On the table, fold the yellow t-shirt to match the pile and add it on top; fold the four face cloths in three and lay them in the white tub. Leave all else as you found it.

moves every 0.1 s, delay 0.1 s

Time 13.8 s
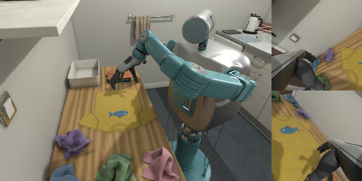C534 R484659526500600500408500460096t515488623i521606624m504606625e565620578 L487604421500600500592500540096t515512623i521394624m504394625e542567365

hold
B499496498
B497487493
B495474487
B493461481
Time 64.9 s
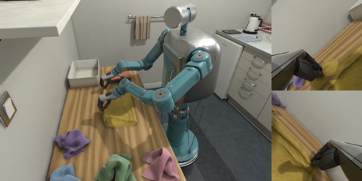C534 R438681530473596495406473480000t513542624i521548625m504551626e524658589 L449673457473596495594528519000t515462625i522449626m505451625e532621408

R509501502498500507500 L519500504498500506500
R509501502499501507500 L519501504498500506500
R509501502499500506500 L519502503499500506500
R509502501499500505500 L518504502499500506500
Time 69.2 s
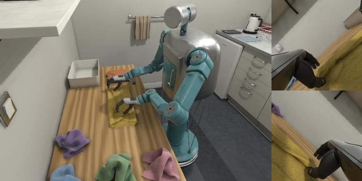C534 R453684532446584488418445483040t515520624i521574625m504574625e548665596 L477683462446584489582555517040t515481624i521426626m504426625e549637404

R515492503501500498500 L514492501500499498500
R516489503501500497500 L515489499500500497500
R516485503501500496500 L516484494500500496500
R516481502501500495500 L516481490501500495500
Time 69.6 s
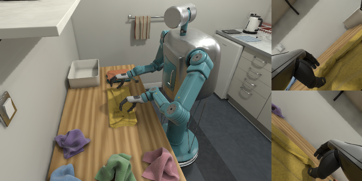C534 R459680534448585489417447483040t515520624i521574625m504574625e551665599 L483679462448585489583553517040t515481624i521426626m504426625e550636403

R511479500502498494500 L514480486501502494500
R505479497502495493500 L512481483501505492500
R501479493503492491500 L510482479501508491500e519465472
R501478489504489490500 L509483476501511490500
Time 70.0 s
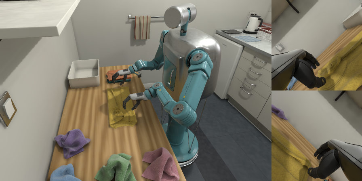C534 R464672534456589490413455479040t515520624i521574625m504574625e547663601 L490671456456590492588545515040t515481624i521426626m504426625e555629394

R501477485504488490500 L508483473501512489500
R500478482503488490500 L508484472501511490500
R499482483502491492500 L506487476501509492500
R499487487502494495500 L504492483501506494500
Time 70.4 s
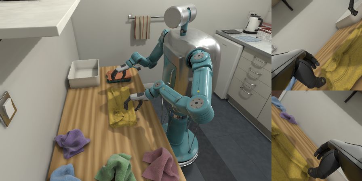C534 R465663528471595489413469462040t515520624i521574625m504574625e532659599 L494664445469595499595531500040t515481624i521426626m504426625e568612383

R500493493501497497500e487494496 L502496491501503497500
Re494496501
hold
hold
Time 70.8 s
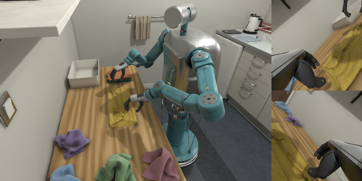C534 R465659524477597489414474457040t515520624i521574625m504574625e526656596 L495662441474597502597526495040t515481624i521426626m504426625e574606381

R497500502501496499500t500498500i500501500m500501500 L499499507499504499500t500501500i500499499m500499500
R494501505501492499500 L498499515499508498500
R490501508502489498500 L496500523499511498500i500499500
R489500509502486498500i500501500 L496500528499514497500
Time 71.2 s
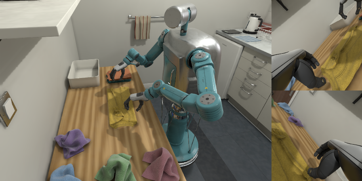C534 R464660525478597489416476451041t515519624i521575625m504575625e525655599 L495662444476597502596524489041t515481624i521425625m504425625e572607381

R488500509502485497500 L496500531498515496500
R489501508503484497500 L495500533498515496500e470498508
R489502508503484497500 L495500534499516497500
R489502507502485497500 L495500534499516497500
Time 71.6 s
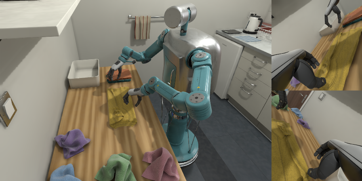C534 R460660529485598489428481433042t515518624i521576625m504575625e520649605 L494662457482598504593519468042t515482624i521425625m504425625e561608384

R490502506502485498500 L495500535499515496500
R491503505503485498500 L494500536499515496500
R491503503503485497500 L494500536499515496500
R492503502503485497500 L494500536498515497500e467492521
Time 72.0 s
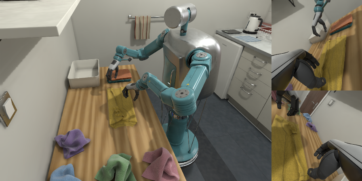C534 R456661531491599490444486418042t515518624i521576625m504575625e515643607 L491662472488599506584513447042t515482624i521425625m504425625e548607390

R493503500502485498500 L493500538498516497500
R493503499502485498500 L493501540498516497500
R493505498503485499500 L493503543499516498500
R493506498503485500500 L492505546499515499500
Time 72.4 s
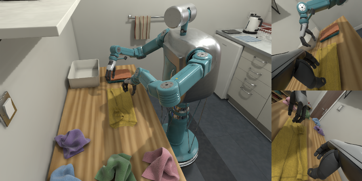C534 R453663532497600492464491407042t515518624i521576625m504575625e510639604 L489662489494600505570507429042t515482624i521425625m504425625e533604401

R493507498502486500500 L492507548498515499500
R493509498502486500500 L492508550498516499500e471497545
R493510499503486500500 L491510548499516499500e475497546
R494510499503486500500 L491511545499515499500
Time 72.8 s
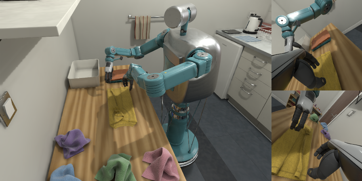C534 R450666531499600495485495401042t515518624i521576625m504575625e505637599 L486665509497600503551504414042t515482624i521425625m504425625e520604419

R496512498502486499500 L492512541498515499500
R497513499502486499500 L494514535498515499500
R498513499502489500500 L495514527499513500500
R499514499502492501500 L495514521500510500500
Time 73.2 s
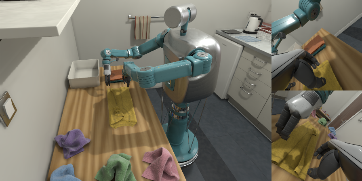C534 R448671531500600498507498400043t515518624i521576625m504575625e501635593 L483671527500600500531500405042t515482624i521425625m504425625e513606438

R500517499501494500500 L496517516500507500500
R500519499500496500500 L497519512500505501500
R500516499500498500500 L498516508500503501500e503517510
R501511499500499500500 L500511504500502500500e504516506
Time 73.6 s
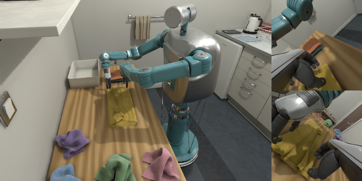C534 R447678530500600500516500401043t515518624i521576625m504575625e500636590 L481678535500600500519500402042t515482624i521425625m504425625e513612448

R500506500 L500506502
R500502500
hold
hold
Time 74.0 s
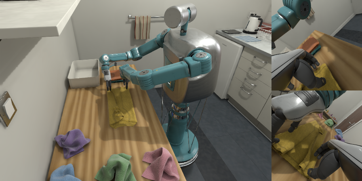C534 R448681530500600500517500401043t515518624i521576625m504575625e501636589 L481681536500600500517500401042t515482624i521425625m504425625e514617450

hold
hold
hold
R499499501
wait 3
R500502499 L500502500
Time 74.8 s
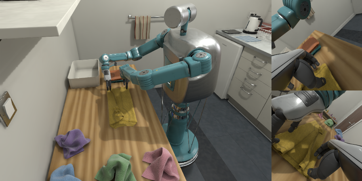C534 R447681530500600500517500401043t515518624i521576625m504575625e500636589 L481681536500600500517500402042t515482624i521425625m504425625e514616450

R500505499 L500505500e502508500
R500508500 L500507500e504512500
R500509500 L500508501e504512501
R500509500 L500509501501500501500e504510502
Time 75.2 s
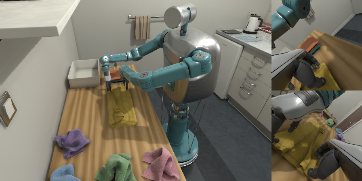C534 R447683530500600500517500401043t515518624i521576625m504575625e501637589 L481683536500600500517500402042t515482624i521425625m504425625e515619450

R500509500 L500509501e504511502
R500507500 L500507500e504510502
R500506500 L501505500e503508502
L500502500e502504501
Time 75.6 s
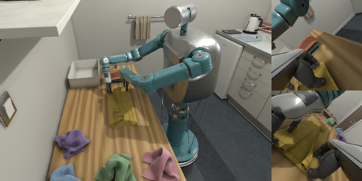C534 R447686530500600500517500401042t515518624i521576625m504575625e501638588 L481686536500600500517501402042t515482624i521425625m504425625e516624450

Le500502501
hold
R500500500501500500500
L500500500
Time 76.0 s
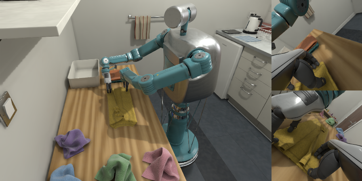C534 R447687530500600500517500401042t515518624i521576625m504575625e501638587 L481687536500600501517501401042t515482624i521425625m504425625e517625451

hold
hold
R500501500 L500502500
R500503500 L500503500
R500504500 L500503500
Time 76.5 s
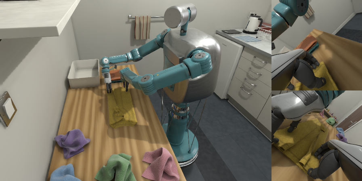C534 R447687530500600500517500401042t515518624i521576625m504575625e501638587 L481687536499600501517501402042t515482624i521425625m504425625e517625451

R500503500 L500503500
R500503500 L500503500
R500503501 L500503500
L500503500
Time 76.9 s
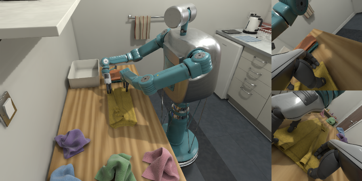C534 R447688530500600500517500401043t515518624i521576625m504575625e501638587 L481688536499600501517501401042t515482624i521425625m504425625e517626451

R500503501500500500500m500501500 Lm500499501
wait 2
Rt500502501i500497500m500498501 Lt500497500i500503500m500502500
Rt500505500i500495500m500496500 Lt500495500i500505500m500505500
Rm500495500
Rt500505500i500495500m500495500 Lt500496500i500505500m500505500
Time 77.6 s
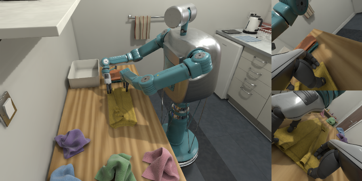C534 R447688530500600500517500402040t515519625i521574625m504574625e501638587 L481688536499600501517501402038t515480624i521427625m504427625e517626451

Rt500504500i500495500m500495500 L500503499t500496500i500505500m500505500
R500503500t500504500i500495500m500495500 Lt500496500i500505500m500505500
Rt500505500i500494500m500495500 Lt500496500i500505500m500505500
Ri500494500m500495500 Lt500495500i500505500m500505500
